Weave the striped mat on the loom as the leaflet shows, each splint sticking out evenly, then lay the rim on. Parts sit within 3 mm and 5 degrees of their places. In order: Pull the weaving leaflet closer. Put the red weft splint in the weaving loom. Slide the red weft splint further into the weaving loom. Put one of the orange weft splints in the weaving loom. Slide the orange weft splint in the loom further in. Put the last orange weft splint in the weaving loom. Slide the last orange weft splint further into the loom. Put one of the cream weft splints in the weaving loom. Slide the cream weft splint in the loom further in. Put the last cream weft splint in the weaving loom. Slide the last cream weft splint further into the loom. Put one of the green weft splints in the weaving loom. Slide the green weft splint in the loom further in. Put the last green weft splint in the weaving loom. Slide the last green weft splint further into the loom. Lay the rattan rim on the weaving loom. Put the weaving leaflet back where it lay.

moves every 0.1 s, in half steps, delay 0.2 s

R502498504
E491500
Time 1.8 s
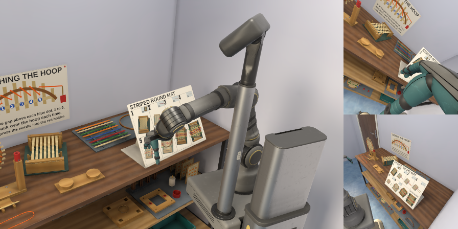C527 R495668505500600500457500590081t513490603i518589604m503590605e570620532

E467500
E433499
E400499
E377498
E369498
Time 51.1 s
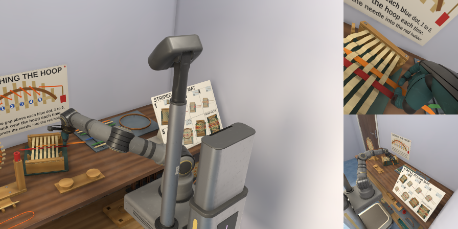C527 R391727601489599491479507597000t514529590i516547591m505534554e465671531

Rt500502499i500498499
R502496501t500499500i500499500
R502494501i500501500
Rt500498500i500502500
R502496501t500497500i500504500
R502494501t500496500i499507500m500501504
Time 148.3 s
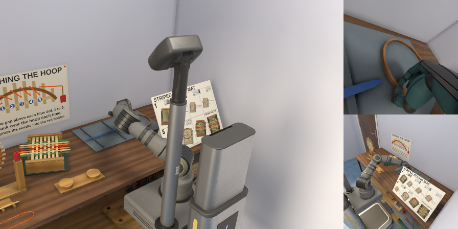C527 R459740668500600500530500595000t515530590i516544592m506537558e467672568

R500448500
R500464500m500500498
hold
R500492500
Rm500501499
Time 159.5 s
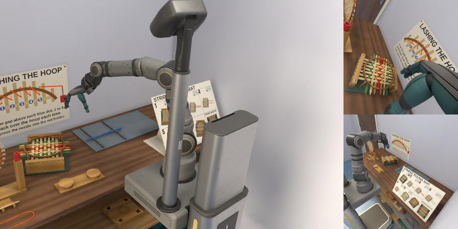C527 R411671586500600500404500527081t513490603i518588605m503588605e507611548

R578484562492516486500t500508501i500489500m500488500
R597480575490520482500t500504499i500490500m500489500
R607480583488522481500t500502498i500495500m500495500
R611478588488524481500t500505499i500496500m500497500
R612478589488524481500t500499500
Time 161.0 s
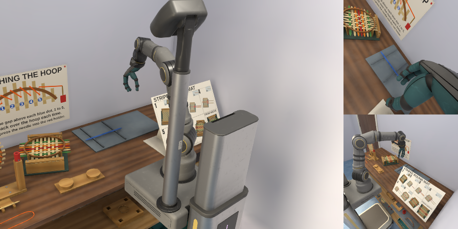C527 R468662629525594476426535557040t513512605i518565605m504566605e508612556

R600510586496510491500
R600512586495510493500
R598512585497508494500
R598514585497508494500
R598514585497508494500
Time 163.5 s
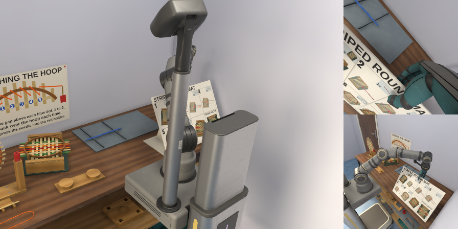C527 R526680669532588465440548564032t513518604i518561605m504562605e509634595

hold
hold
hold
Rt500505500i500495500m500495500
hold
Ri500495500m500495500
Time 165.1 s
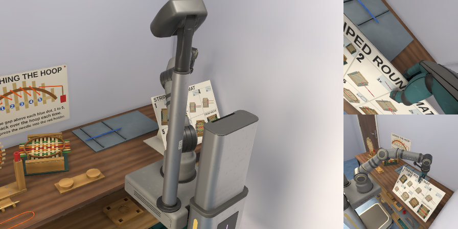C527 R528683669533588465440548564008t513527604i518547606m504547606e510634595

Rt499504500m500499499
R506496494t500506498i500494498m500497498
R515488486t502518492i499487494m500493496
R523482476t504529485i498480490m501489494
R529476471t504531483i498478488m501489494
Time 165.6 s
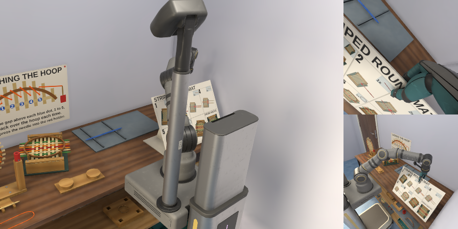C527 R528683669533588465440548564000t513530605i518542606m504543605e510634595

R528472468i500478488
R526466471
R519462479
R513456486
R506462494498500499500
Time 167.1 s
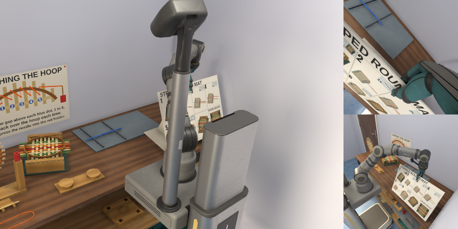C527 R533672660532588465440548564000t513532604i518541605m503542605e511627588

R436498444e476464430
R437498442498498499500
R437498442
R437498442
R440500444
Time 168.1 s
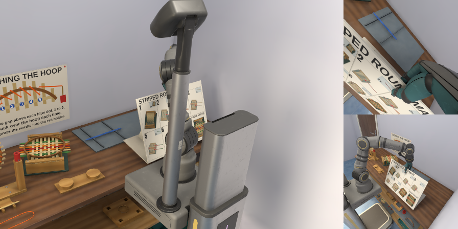C527 R510673639533587465440548564000t513532604i518541605m503542605e508613563

R483522518
R479518525
R478516526
R477514524
R480516523
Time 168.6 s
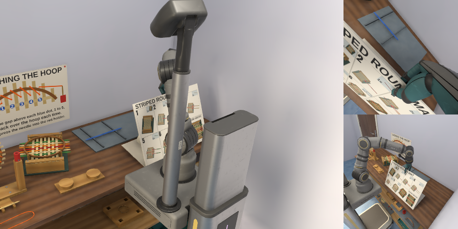C527 R507679640533587464440549564000t513532604i518541605m503542605e506614565

R481516521
R482518519
R486512515
hold
hold
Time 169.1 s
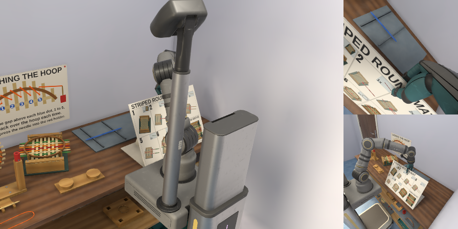C527 R502682645533587464440549563000t513532604i518541605m503542605e501617570

R500500500
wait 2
R500500500t502517493i499489495m501495497
Rt500499500i500499500m500499500
Ri500501500m500501500
Rt500499500i499501500m500502500
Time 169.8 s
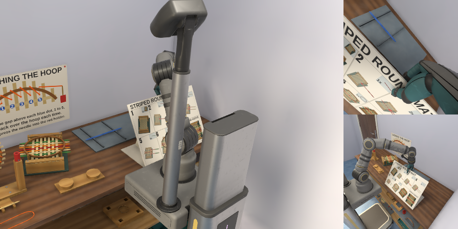C527 R502683646533587464440549564000t513532604i519541605m503542605e501618570

Rt500499500i499502500m500503500
Rt500499499i500506501m500503500
Rt500493500i500510499m500510500
Rt500486500i500518498m500515500
Rt500483500i500523498m500518500
Rt500482500i500523500m500518500
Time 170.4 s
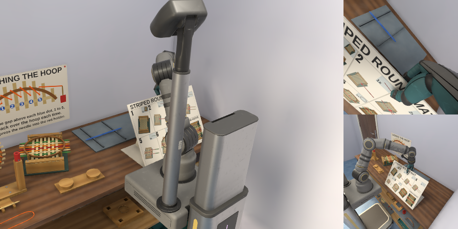C527 R501683646533587464440549564006t513527604i518545606m503547605e501618570

Rt500485500i500517501m500516500
Rt500491500
Rt500497500m501506500
hold
hold
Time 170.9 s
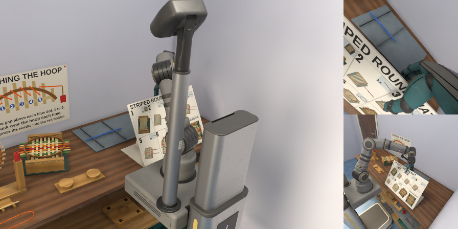C527 R502683646533587464440549564056t513504604i518573605m503572605e501618570

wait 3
R498490503
R492474509
R485456517
R478440522e488512516
R474430520
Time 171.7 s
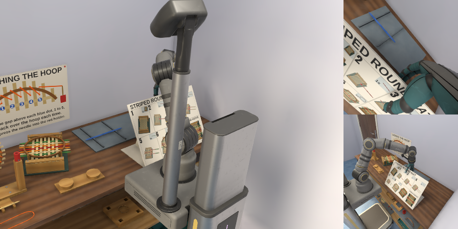C527 R501681646533587465440549563057t513504604i518574605m504574605e501618571

R473422510
R478424482502498501500
R486434445
R494446411
R501454392
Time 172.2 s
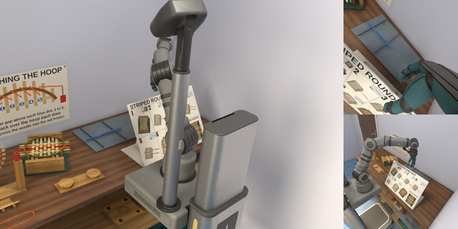C527 R496667648533588465440548564057t513504604i518574605m504574605e500619572

R503464395
R502474413
R503484439
R500490468
hold
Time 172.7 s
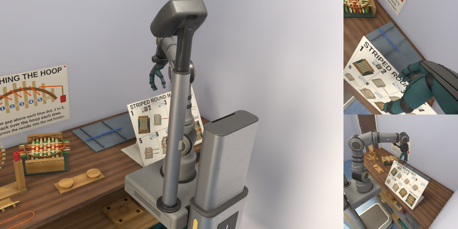C527 R496659629533588466439547564058t513504604i518574605m504574605e516610555

hold
hold
R500500500
hold
hold
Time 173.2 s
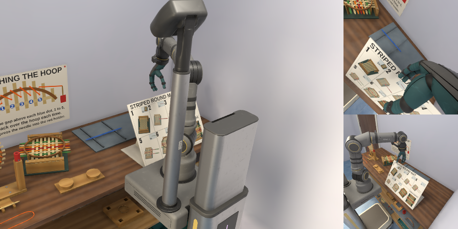C527 R496657625533588466439548564058t513504604i518574605m504574605e522610553

hold
hold
hold
hold
hold
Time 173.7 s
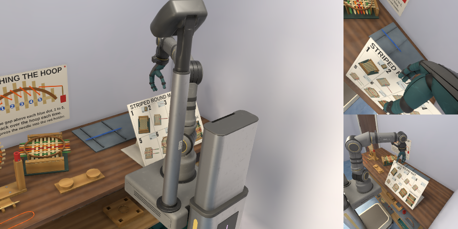C527 R496657625533588466439548563058t513504604i518574605m504574605e523610553

done
